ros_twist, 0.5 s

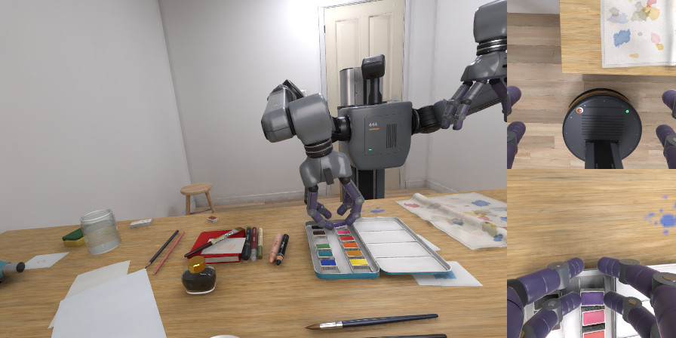R 691 -377 28, -15 22 -96, 7 98 21, 13, tips 22 -17 175, 22 16 174, -22 23 176, -22 -22 176. L 527 92 207, 0 0 -100, 0 -100 0, 151, tips 22 88 176, 22 -88 176, -22 -88 176, -22 88 176. Camera 1244 -528 298, -97 -7 -22, -5 99 -11

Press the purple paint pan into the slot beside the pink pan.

right_twist: {linear: {x: 0.000, y: 0.000, z: 0.000}, angular: {x: 0.00, y: 0.00, z: 0.00}}
right_gripper: {position: 0.026}
right_thumb: {thumb_x: 0.000, thumb_y: -0.015, thumb_z: 0.001}
right_index: {index_x: 0.000, index_y: 0.015, index_z: 0.004}
right_middle: {middle_x: 0.000, middle_y: 0.011, middle_z: 0.003}
right_ring: {ring_x: 0.000, ring_y: -0.015, ring_z: 0.002}
left_twist: {linear: {x: 0.000, y: 0.000, z: 0.000}, angular: {x: 0.00, y: 0.00, z: 0.00}}
left_gripper: {position: 0.151}
left_thumb: {thumb_x: 0.000, thumb_y: 0.000, thumb_z: 0.000}
left_index: {index_x: 0.000, index_y: 0.000, index_z: 0.000}
left_middle: {middle_x: 0.000, middle_y: 0.000, middle_z: 0.000}
left_ring: {ring_x: 0.000, ring_y: 0.000, ring_z: 0.000}
